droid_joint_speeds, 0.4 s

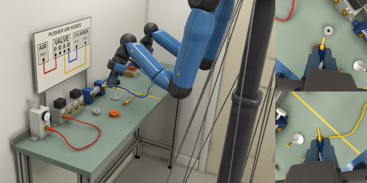R joints -9 1 119 -7 -103 46, 482 -178 175, 30 -7 -95, -61 -78 -14, 12. L joints -17 2 117 -13 -104 51, 481 141 176, 31 13 -94, 61 -79 9, 12. Torso joints 820. Base. Camera -187 1403 775, 35 -84 -40, -91 -41 6

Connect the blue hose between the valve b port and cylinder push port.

[-0.32, 0.24, -0.30, 0.17, 0.16, -0.33, 1.00, 0.35, 0.13, -0.15, 0.32, 0.11, -0.97, 1.00, 0.000, 0.000, 0.000, 0.000]
